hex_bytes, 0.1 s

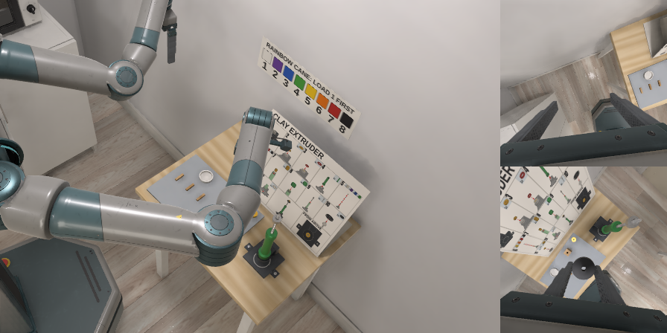R 138 1147 764, 0 100 0, -28 0 -96, 53. L -152 1123 1270, 0 100 0, 52 0 -85, 128. Base. Camera 1434, 11 81 58, 99 -13 0

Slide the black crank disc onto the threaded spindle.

8E687D7768037F6863A94800800800800800800000800800800
